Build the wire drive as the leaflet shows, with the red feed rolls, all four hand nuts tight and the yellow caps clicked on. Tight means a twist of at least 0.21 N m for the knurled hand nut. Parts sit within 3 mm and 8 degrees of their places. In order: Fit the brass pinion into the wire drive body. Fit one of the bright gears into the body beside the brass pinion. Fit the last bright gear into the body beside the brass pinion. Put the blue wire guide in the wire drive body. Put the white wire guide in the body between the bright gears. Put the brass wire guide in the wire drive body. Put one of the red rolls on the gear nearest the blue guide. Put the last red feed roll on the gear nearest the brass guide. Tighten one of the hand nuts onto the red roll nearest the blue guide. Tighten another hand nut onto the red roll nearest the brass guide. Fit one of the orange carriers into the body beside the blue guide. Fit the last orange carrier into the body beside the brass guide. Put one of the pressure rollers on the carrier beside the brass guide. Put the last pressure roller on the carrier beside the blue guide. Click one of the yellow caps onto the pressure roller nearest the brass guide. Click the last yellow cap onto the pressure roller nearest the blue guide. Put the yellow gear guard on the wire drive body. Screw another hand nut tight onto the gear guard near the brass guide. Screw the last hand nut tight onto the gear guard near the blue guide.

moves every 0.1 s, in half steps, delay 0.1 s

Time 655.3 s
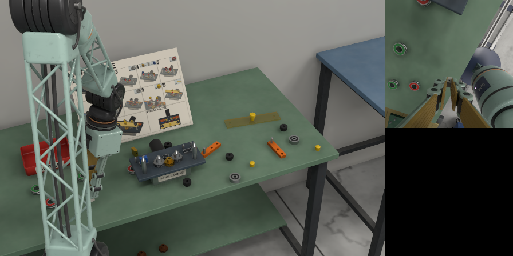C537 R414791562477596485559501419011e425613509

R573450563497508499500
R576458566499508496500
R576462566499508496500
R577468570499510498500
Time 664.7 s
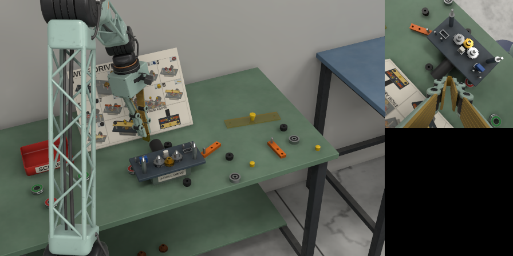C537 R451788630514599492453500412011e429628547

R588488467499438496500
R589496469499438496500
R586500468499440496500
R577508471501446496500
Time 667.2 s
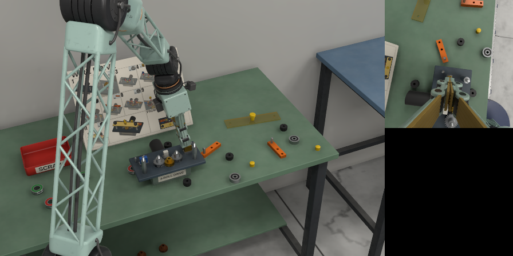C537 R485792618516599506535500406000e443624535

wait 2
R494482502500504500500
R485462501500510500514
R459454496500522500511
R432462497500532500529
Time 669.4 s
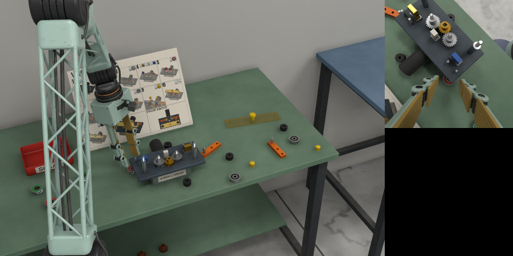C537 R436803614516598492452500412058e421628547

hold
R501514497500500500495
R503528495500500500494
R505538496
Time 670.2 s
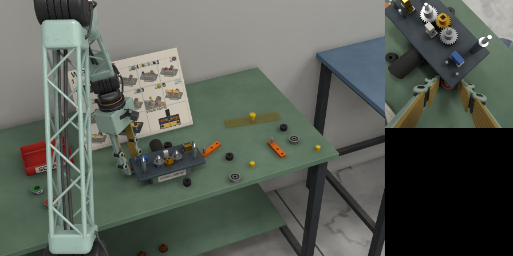C537 R437812613515598491452500412052e422631553

hold
hold
R500500500500500500460
R500500500500500500460
R500500500500500500460
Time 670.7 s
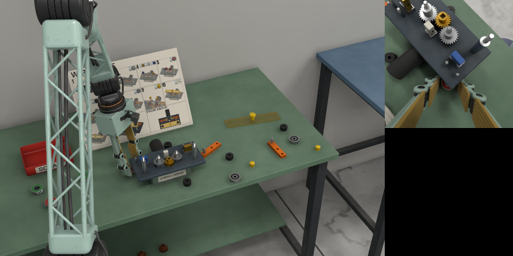C537 R437813613516598492452500412047e422632554

R500500500500500500460
hold
hold
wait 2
R494496514
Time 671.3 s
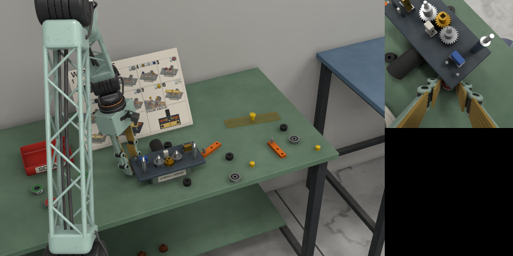C537 R437813613515598492452500412040e422632554

R488494529
R485494538498500501500
R484496541
R484492541
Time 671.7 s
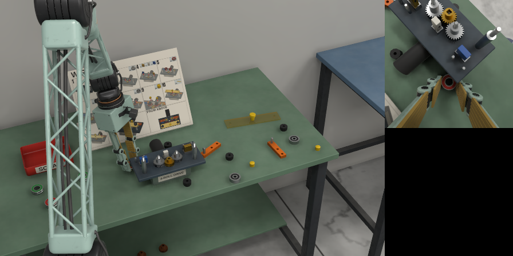C537 R435812618515598491452499412040e421633556

R485482538
R491466532
R500448521503498501500
R519426500503486501500
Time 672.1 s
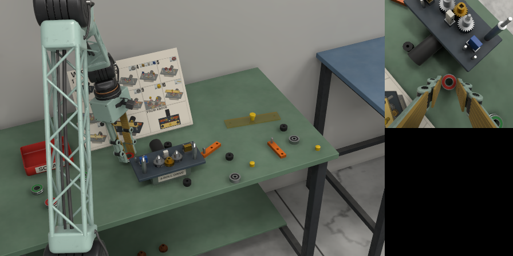C537 R432808626515598491452499412040e419635558

R538414475500472500500
R558422452500458500500
R569442442499450498500
R577460433497448499500
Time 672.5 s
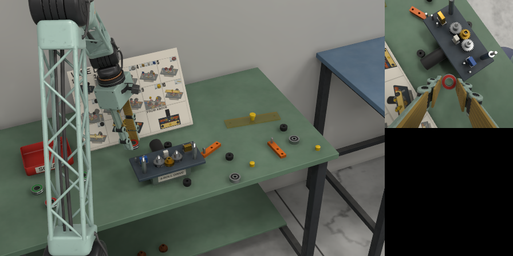C537 R440792622516599495470500405040e423625542

R577474431497450497500
R571490435497454497500
R560504445497462497500
R540518466497476497500
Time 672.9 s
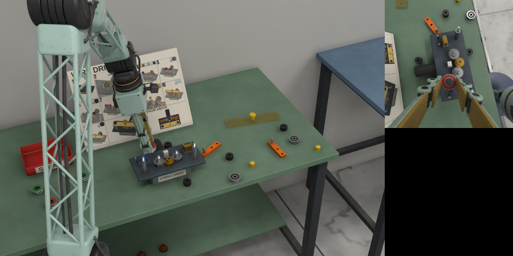C537 R456786608516599502508501400040e429618524

R518524484497490497500
R503520497
R500508500
hold
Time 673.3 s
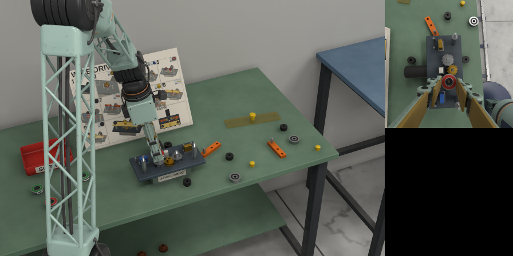C537 R461790603516599503519500402040e431618524

R500500500
hold
hold
hold
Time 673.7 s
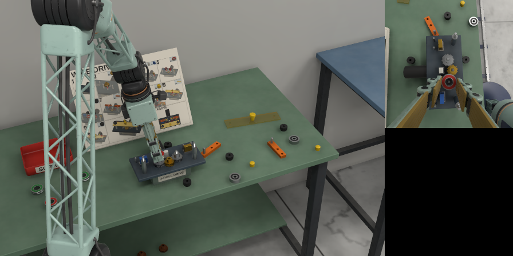C537 R461790603517599503519500402040e431618524

R500504500
R500508500
R500510500
R498508501
R498506501502498499500
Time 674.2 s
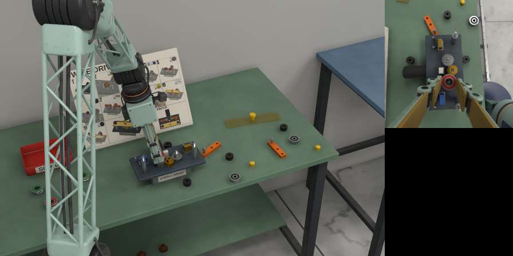C537 R461791603517599503519499402040e431619525

R500502500
hold
hold
hold
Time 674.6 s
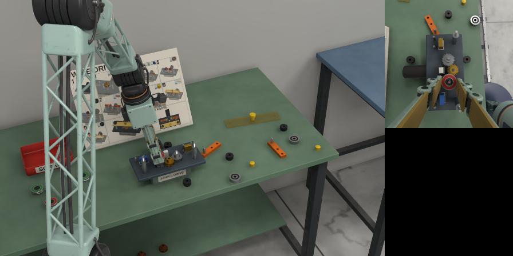C537 R461792603517599504520500402040e431619525

R500504500
R500508500
R500512500
R500512500
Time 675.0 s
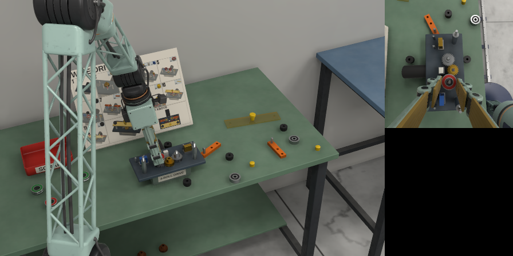C537 R461793603517599503520500402040e431619526

R500510500
hold
R500502500
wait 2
R500500500
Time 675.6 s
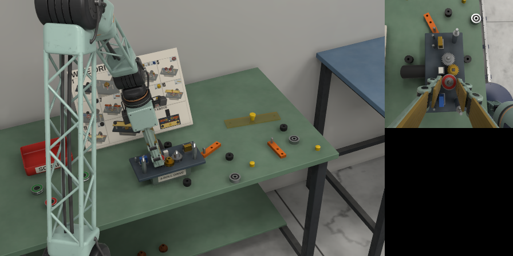C537 R461795603517599504520500402040e432620528

hold
hold
hold
R500500500500500500515
R500500500500500500507
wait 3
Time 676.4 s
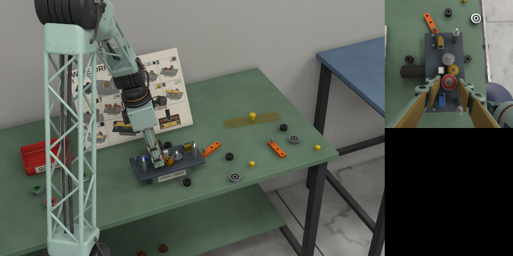C537 R461795603517599503520500402048e432620528

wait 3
R500482500
R500458500
R500428500
R495416497
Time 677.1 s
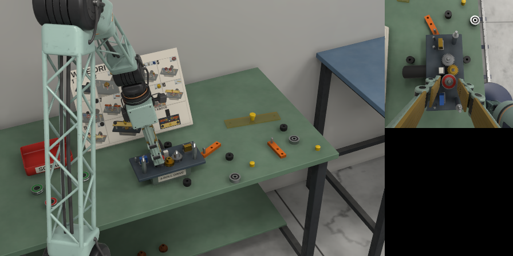C537 R461791603517598504519500402048e431618524

R464432486498498501500
R432462478497494503505
R413490471497490505500
R405506468498490507504
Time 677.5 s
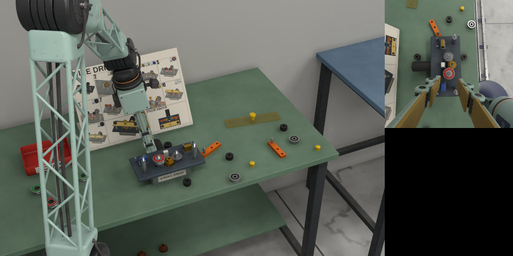C537 R454777601516599504522500402048e426614511

R401516467496490508500
R400520465496488508500
R400520465497488509500
R401522467497488511503
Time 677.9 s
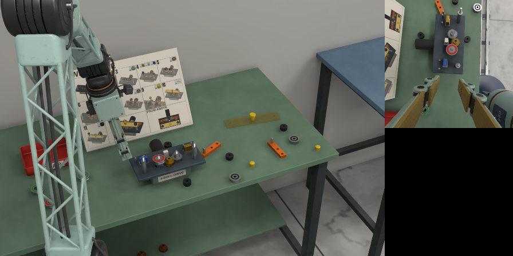C537 R433779594514599504529500404053e420612506

R401526467495488512500
R403526466495490512506
R403528466495490512500
R403528466495488512500
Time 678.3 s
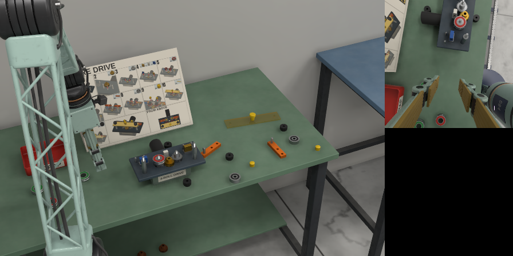C537 R412784587510599504537500407058e414612505

R405532466495488512500
R405534466495490512500
R407538467495490512500
R412542470495488510500
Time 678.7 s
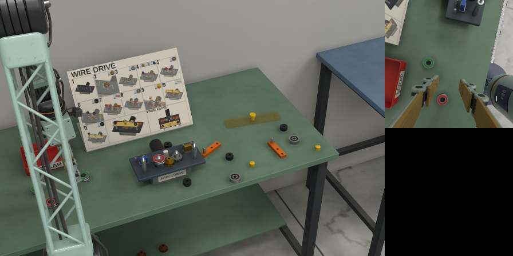C537 R392790580506600503544500410058e408613507

R424544472495490510500
R441546479495492510500
R467540488
R486532494
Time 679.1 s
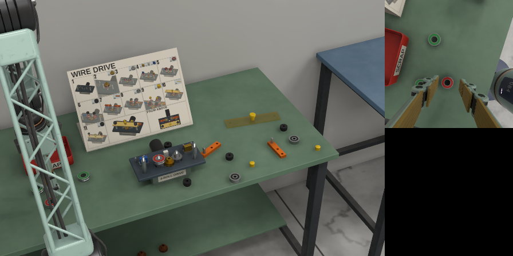C537 R376799574503600501551499414058e399616514

R497518497498498507500
R499506498
hold
hold
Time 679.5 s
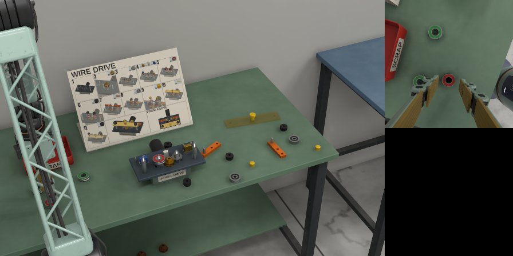C537 R374803574501600500552499414058e398617519

R500514500500502500495
R499528498500500500494
R498538501500500500500
R498538501
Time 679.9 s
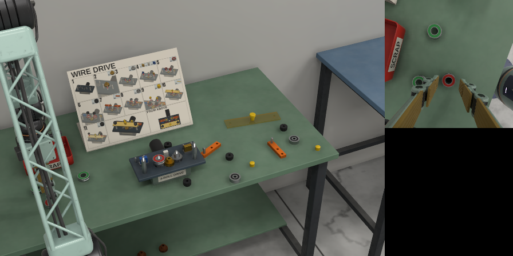C537 R374806574500600499552499414057e397619521

R500532500
R500522500
R499510498
R500504500
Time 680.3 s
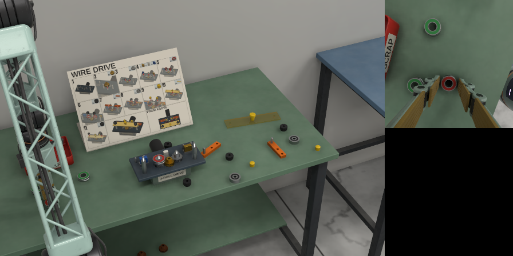C537 R374813574500600499551499414052e394622528

hold
hold
R500500500500500500460
R500500500500500500460
